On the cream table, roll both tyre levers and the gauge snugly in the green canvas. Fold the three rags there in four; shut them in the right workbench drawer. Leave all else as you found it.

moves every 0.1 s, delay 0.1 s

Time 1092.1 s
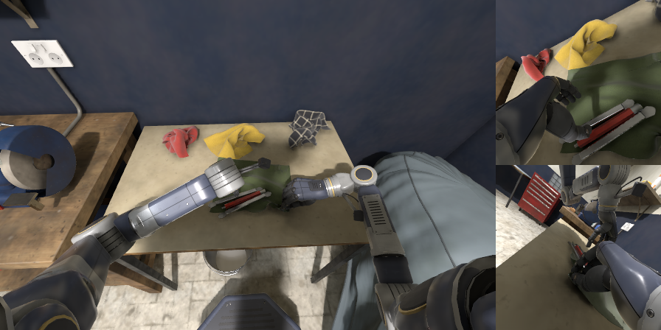C550 R528647329447585499415447498000t516546623i522558626m504544624r487547622l472549609e578630259 L485639344510599503533500406045t515482624i521422625m504423625r488421622l472423609e419613291 E497550

L501502499t500499500i500501500m500501500r500507500
L501502499499500502500t501492498i500505499m500502499r500505500l500503500
L501502499499500503500t500501500i500501500m500501500
L501502499499500503500t500493499i500507500m500505500r500502500
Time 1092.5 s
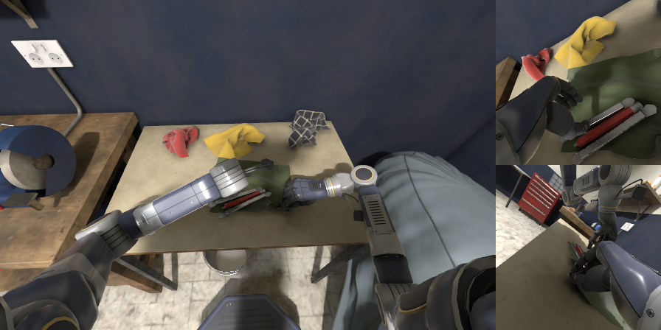C550 R528647329447585499415447498000t516546623i522558626m504544624r487547622l472549609e578630259 L485640344506600502533500406032t516475623i521428625m504428625r488429622l472427609e420612293 E497550

L501502499499500503500t499501501i500502501m500503501
L500502499t500495500i500503500m500501500
L500502499499499502500t500502501i500499500
L500502498499499503500
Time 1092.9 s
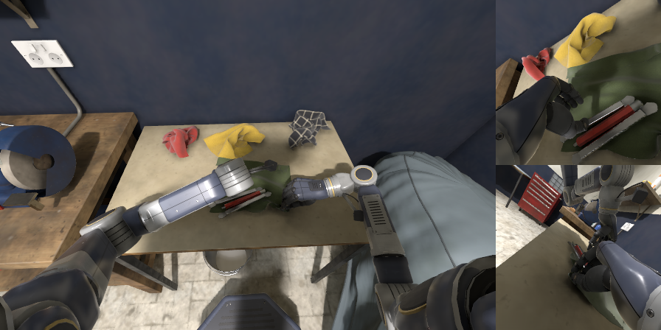C550 R528647329447585499415447498000t516546623i522558626m504544624r487547622l472549609e578630259 L485641344503600500533499406028t515473624i521431626m504430625r488430622l472428609e422612294 E497550

Li500499500
L500500499m500501500
hold
hold
